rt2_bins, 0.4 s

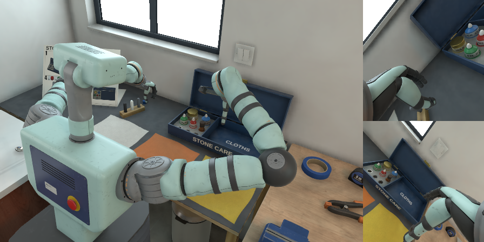R 460 -266 287, 0 0 -100, 100 0 0, 81, tips 13 -10 103, 18 89 104, 3 90 105. L 596 195 130, 2 -1 -100, -100 2 -2, 36, tips 13 -15 105, 17 -64 105, 3 -64 105. Base. Camera -350 -564 849, 70 43 -57, 54 -84 3

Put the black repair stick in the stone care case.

0 128 128 128 128 128 128 0 128 128 128 128 128 128 128 128 128 120 162 129 128 128 176 145 128 127 128 128 129 128 128 129 128 128 128 128
